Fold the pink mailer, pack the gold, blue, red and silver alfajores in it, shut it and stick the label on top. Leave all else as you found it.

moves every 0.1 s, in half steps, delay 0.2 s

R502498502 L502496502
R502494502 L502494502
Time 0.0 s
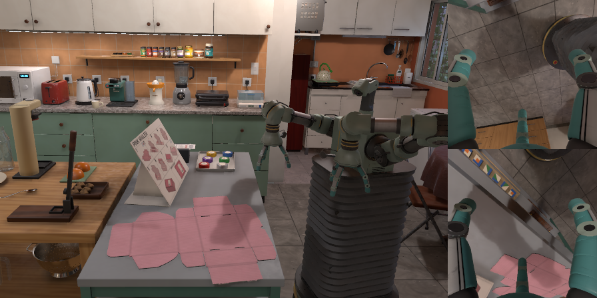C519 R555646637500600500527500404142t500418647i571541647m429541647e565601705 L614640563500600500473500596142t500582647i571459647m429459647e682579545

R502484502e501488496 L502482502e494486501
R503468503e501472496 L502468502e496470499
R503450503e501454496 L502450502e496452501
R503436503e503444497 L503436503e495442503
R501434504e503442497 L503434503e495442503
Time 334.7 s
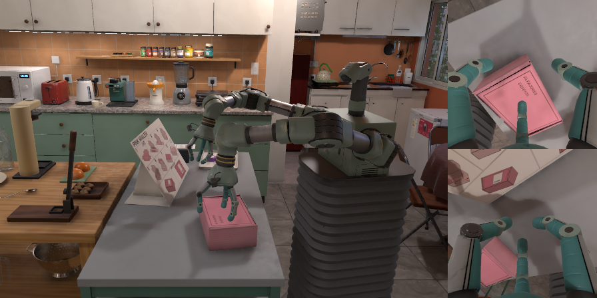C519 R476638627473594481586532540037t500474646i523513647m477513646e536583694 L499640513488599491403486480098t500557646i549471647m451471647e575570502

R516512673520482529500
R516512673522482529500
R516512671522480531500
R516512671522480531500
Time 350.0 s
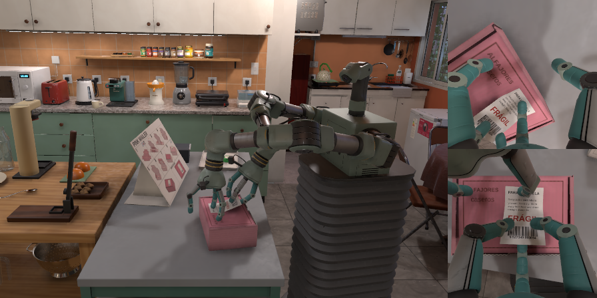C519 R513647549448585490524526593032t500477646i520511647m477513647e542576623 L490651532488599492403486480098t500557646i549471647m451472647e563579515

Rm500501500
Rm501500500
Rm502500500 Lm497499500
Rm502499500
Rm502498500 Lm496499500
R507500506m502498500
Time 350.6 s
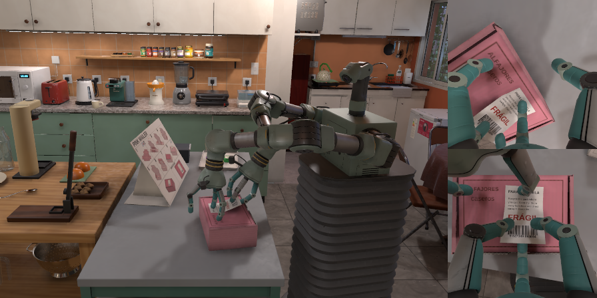C519 R513647549448585490524526593032t500477646i520512647m477513647e542576623 L490651532488599492403486480097t500557646i549471647m452472647e563579515

R517502508
R533502509
R548498513
R564488514
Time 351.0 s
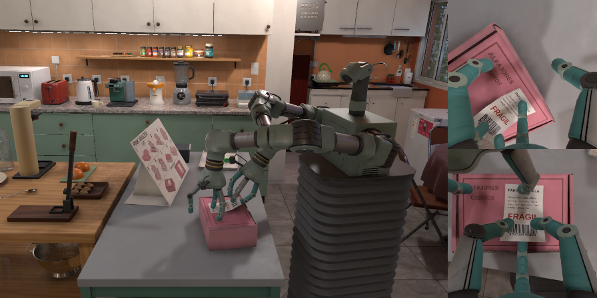C519 R514647550448585490524526593030t500477646i520512647m480512647e542575623 L490651532488599492403486480098t500557646i549471647m451472647e563579515

R576476517 Lm496498500
R578458517
R570450517
R546458512 Lm496498501
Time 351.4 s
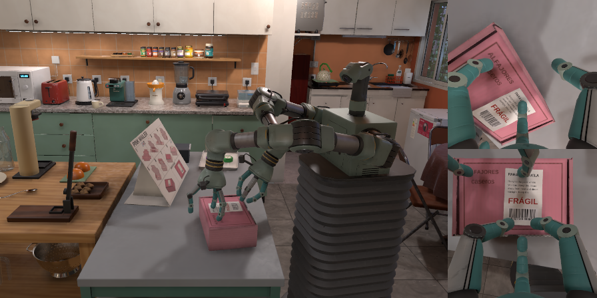C519 R522647551448585490524527593030t500477646i520512647m480511647e543572623 L490651532488599492403486480098t500557646i549471647m451472647e563579515

R525476507
hold
hold
hold
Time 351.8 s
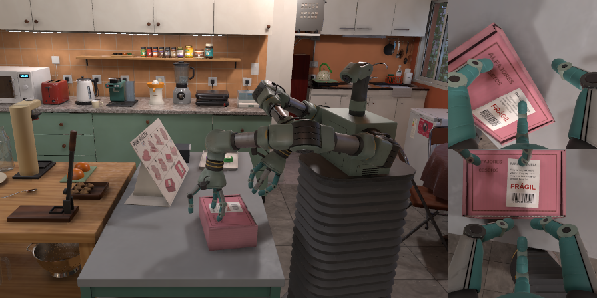C519 R532640554448585489524527593030t500477646i520512647m480511647e546566623 L490651532488599491403486480098t500557646i549471647m451472646e563579515

hold
hold
R497492524t500491500i507504500m493504500 L507492506
R493486543t500483500i515508500m485509500 L512478509
R489482561t500483500i515509500m485509500 L530468513
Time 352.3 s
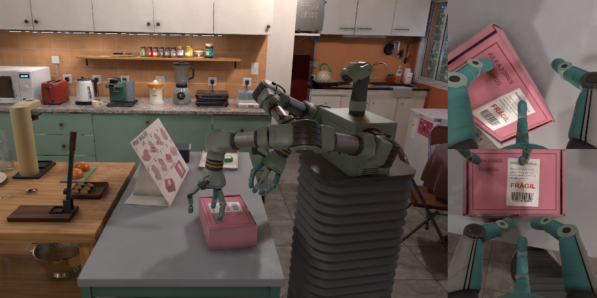C519 R533640554448585490524526593030t500477646i520512647m480511647e546566623 L490651532488599492403486480098t500557646i549471647m451472647e563579515

R489482567 L548466515m500500499
R491482568i505503500 L559484513m503501499
R492482566 L555506510
R490482565 L540526507
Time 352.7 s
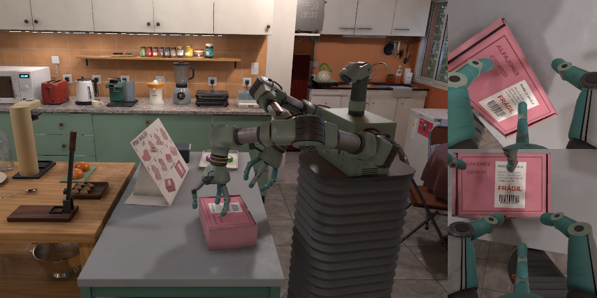C519 R530638563448585489524527593065t500459647i535520647m465520647e544563631 L495647534488599490403486480100t500557646i549471647m448471647e565575513

R488484565 L521534505
R488484567 L509528504
R489484567 L505512505
R489482567 L509492504
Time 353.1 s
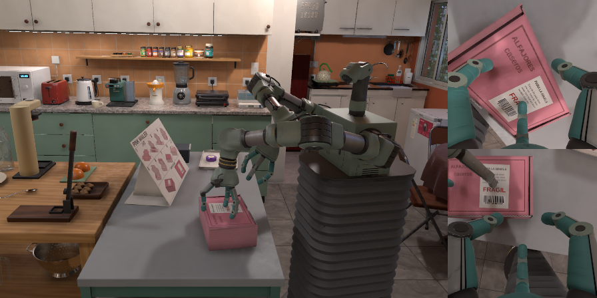C519 R529635573448585489524527593067t500459647i536521647m464521647e541560641 L501651534487599490403486480098t500557646i549471647m450471646e569574508

R491484561 L514476503
R493488543 L527466506m499499501
L541466509
L551486511
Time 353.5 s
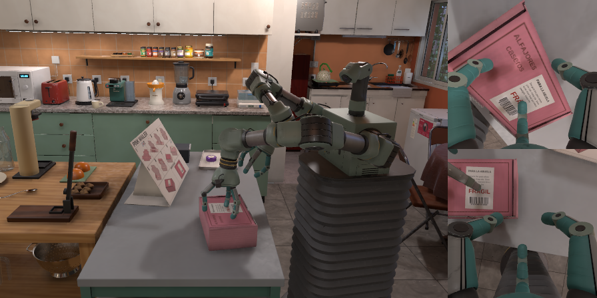C519 R526633584448585489524527593067t500459647i536521647m464521647e540558652 L502650535488599490403486480098t500557646i549471647m451472646e569574507

L551510511
L535528508
L519534506
L507526504
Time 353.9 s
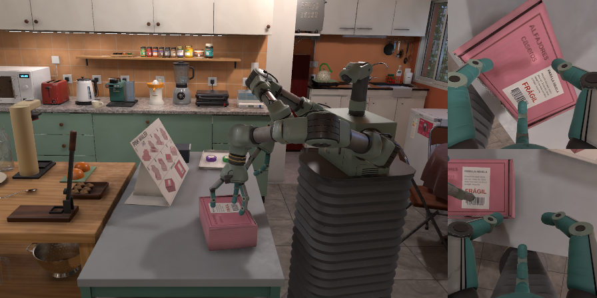C519 R526632585448585490524526593067t500459647i536521647m464521647e540557655 L509649536487599490403485480098t500557646i549471647m450471647e573570504

hold
L504490501
R502498502 L504472501
L504468501
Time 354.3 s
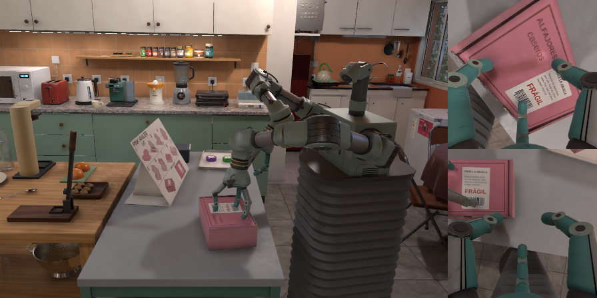C519 R526632585448585490524526593067t500459647i536521647m464521647e540557655 L511652537488599491403486480097t500557646i549471647m452472646e573572503

L503474503
hold
hold
hold
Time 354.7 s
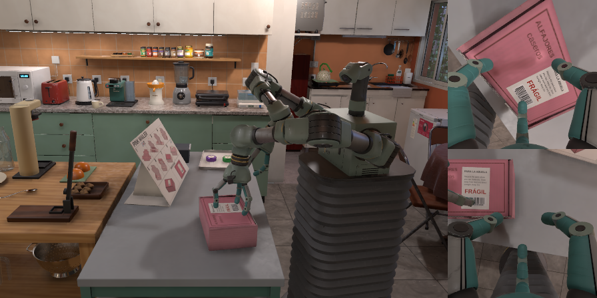C519 R526632585448585490524526593067t500459647i536521647m464521647e540557655 L511648537488599490403486480098t500557646i549471647m450472647e574570503

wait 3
L501496504
hold
L501496504
hold
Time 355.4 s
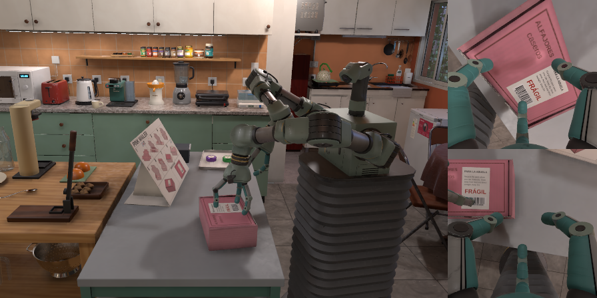C519 R526632585448585490524526593067t500459647i536521647m464521647e540557655 L511648537488599490403486480098t500557646i549471647m450472647e574570503

hold
L505474477
L511450449
L519436420502502500500
L529440406504502501500
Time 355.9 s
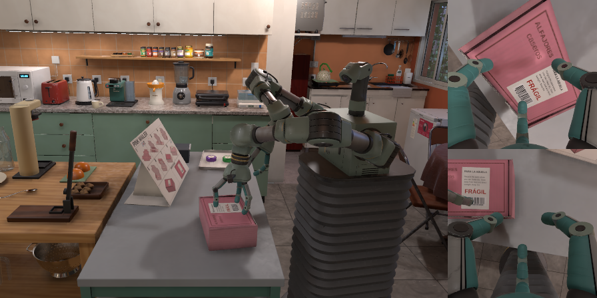C519 R526632586448585490524526593067t500459647i536521647m464521647e540557655 L511646535488599490403486480098t500557646i549471647m450471647e574570503

L535448395
L541452388506500501500e570490443
L541456386506500501500
L543458387506500501500e569506445
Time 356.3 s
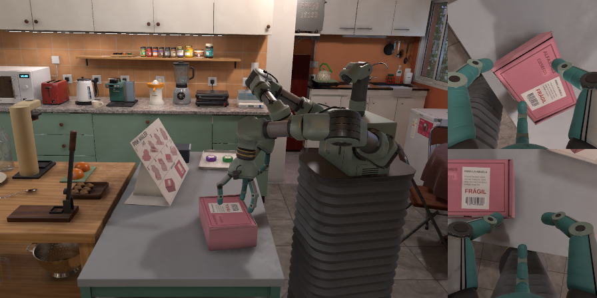C519 R526632585448585490524526593067t500459647i536521647m464521647e540557655 L515637519487599492403486481098t500557646i549471647m450471647e584566494

L543458387506502501500e565518447
L542460390e559518455
L531470423504500501500
hold
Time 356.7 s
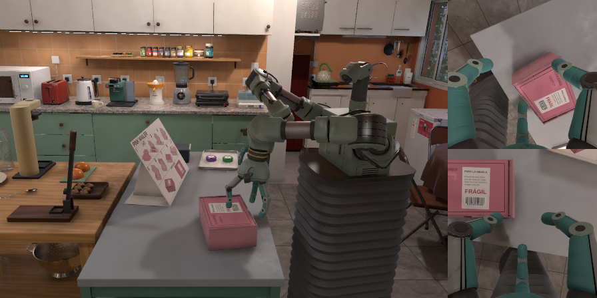C519 R526632585448585490524526593067t500459647i536521647m464521647e540557655 L522630500486599496403485481098t500557646i549471647m450471647e597566485

L506492491
hold
hold
hold
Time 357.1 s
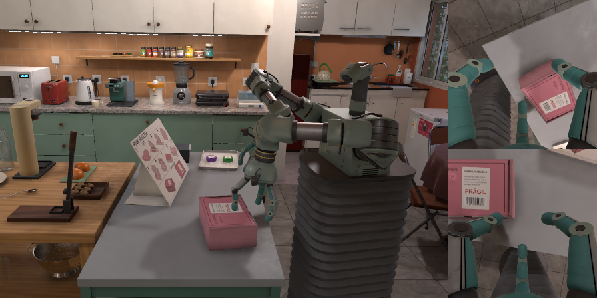C519 R526632585448585490524526593067t500459647i536521647m464521647e540558655 L525628492486599498403485480098t500557646i549471647m450471647e603568481

hold
hold
hold
hold
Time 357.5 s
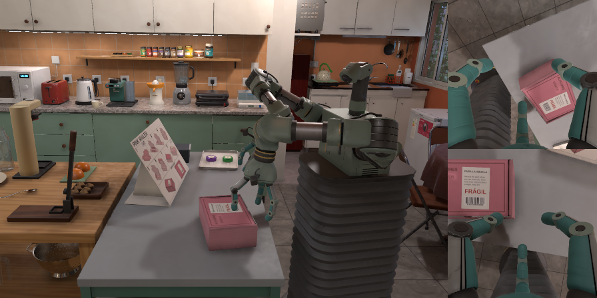C519 R526632585448585490524526593067t500459647i536521647m464521647e540558655 L525628492486599498403486480098t500557646i549471647m450471647e603568481

hold
hold
hold
hold
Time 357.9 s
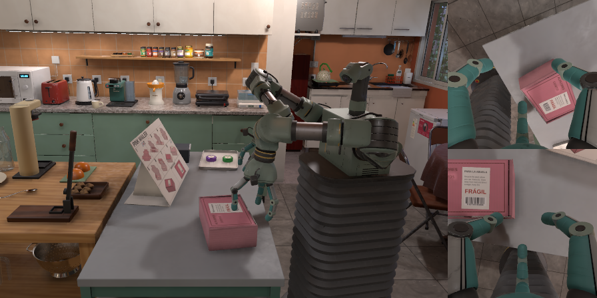C519 R526632585448585490524526593067t500459647i536521647m464521647e540558655 L525628492486599497403486480098t500557646i549471647m450471647e603568481

hold
hold
hold
hold
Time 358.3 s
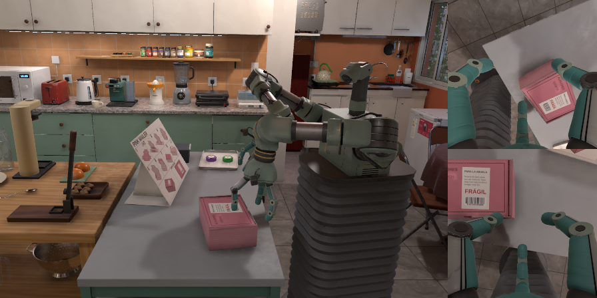C519 R526632585448585490524526593067t500459647i536521647m464521647e540558655 L525628492486599497403486480098t500557646i549471647m450471647e603568481

done
